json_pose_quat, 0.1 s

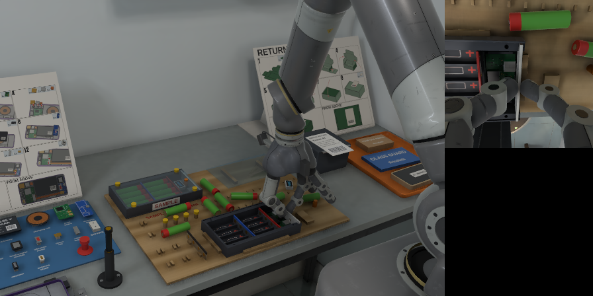R 511 -69 48, -1 -11 -99, 3 -99 11, 1, tips 0 -13 176, 30 101 174, 0 11 178, -30 108 171. Camera -261 594 720, 75 -47 -47, -49 -87 7
{"arm": {"position": [0.511, -0.069, 0.048], "rotation": [0.053, 0.998, 0.014, -0.005], "gripper": 0.001, "thumb": [0.000, -0.013, 0.176], "index": [0.030, 0.101, 0.174], "middle": [0.000, 0.011, 0.178], "ring": [-0.030, 0.108, 0.171]}}

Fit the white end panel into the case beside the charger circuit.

{"arm": {"gripper": 0.007, "thumb": [0.000, -0.017, 0.176], "middle": [0.000, 0.015, 0.178], "ring": [-0.030, 0.107, 0.171]}}
